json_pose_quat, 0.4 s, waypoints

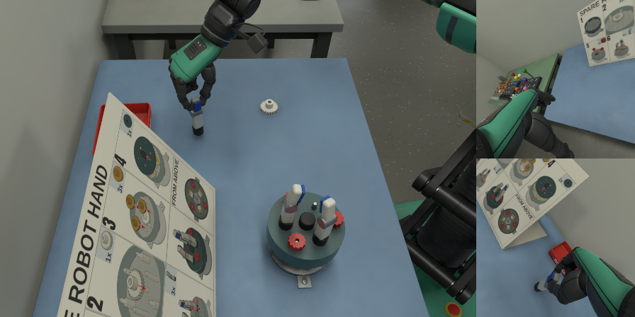R 502 -496 104, -1 0 -100, 98 -21 -1, 3, tips 15 34 124, 16 60 125, 6 45 63, -10 43 56, -22 42 51. L 542 178 242, 0 0 -100, -100 0 0, 96, tips 15 12 123, 21 -106 124, 4 -106 125, -12 -107 122, -28 -104 102. Base. Camera 849 8 686, -42 -46 -78, -75 66 2
{"right": {"position": [0.502, -0.496, 0.104], "rotation": [0.004, -0.777, -0.629, 0.002], "gripper": 0.003, "thumb": [0.015, 0.034, 0.124], "index": [0.016, 0.060, 0.125], "middle": [0.006, 0.045, 0.063], "ring": [-0.010, 0.043, 0.056], "little": [-0.022, 0.042, 0.051]}, "left": {"position": [0.542, 0.178, 0.242], "rotation": [0.000, 0.707, -0.707, 0.000], "gripper": 0.096, "thumb": [0.015, 0.012, 0.123], "index": [0.021, -0.106, 0.124], "middle": [0.004, -0.106, 0.125], "ring": [-0.012, -0.107, 0.122], "little": [-0.028, -0.104, 0.102]}, "base": [0.000, 0.000, 0.000]}

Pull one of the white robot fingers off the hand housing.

{"right": {"position": [0.502, -0.495, 0.090], "rotation": [-0.008, -0.777, -0.630, -0.008], "gripper": 0.000, "thumb": [0.019, 0.060, 0.113], "index": [0.021, 0.032, 0.112], "ring": [-0.010, 0.044, 0.055], "little": [-0.021, 0.041, 0.051]}, "left": {"position": [0.543, 0.178, 0.242]}}
